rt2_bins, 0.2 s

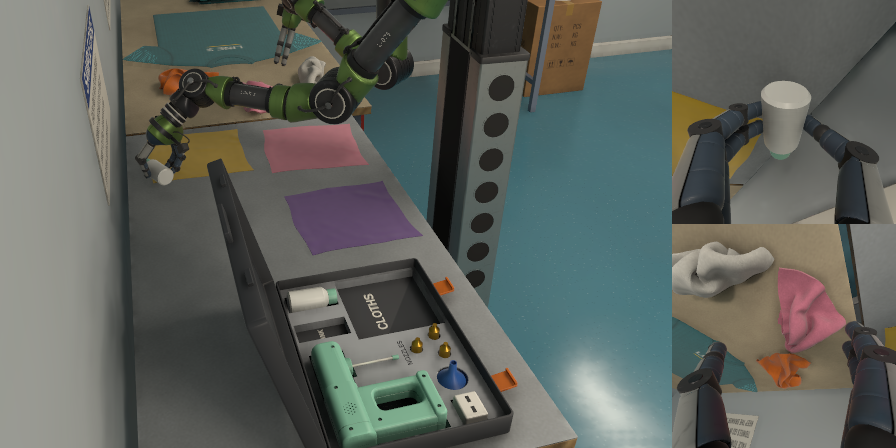R 278 -549 185, 18 -29 -94, 36 91 -21, 126, tips 0 -75 146, 12 74 147, -12 74 147. L 677 -59 68, 28 -11 -95, 85 49 19, 38, tips 0 27 145, 12 -28 147, -12 -28 146. Base. Camera 563 1454 884, -18 -81 -56, -98 22 0

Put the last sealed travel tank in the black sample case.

0 128 128 128 128 128 128 0 128 128 128 128 128 128 128 128 128 124 131 131 128 128 128 209 128 128 128 128 128 128 128 128 128 128 128 128
